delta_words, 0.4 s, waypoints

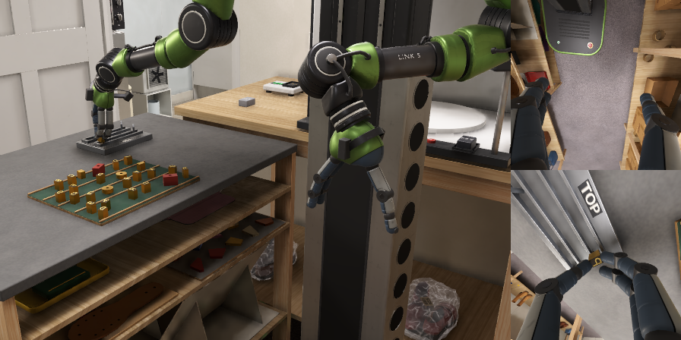R -445 474 1538, -19 98 9, 52 18 -83, 10, tips 0 -14 145, 12 15 146, -12 11 145. L 161 394 846, 0 100 0, 73 0 -68, 126, tips 0 75 145, 12 -74 147, -12 -74 147. Base. Camera 533, 0 36 93, 100 0 0

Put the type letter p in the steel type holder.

R left 1 down 6 tipnear 4 tipright 6 close 10t500503499i500496499m500500500 L right 0 B500500500
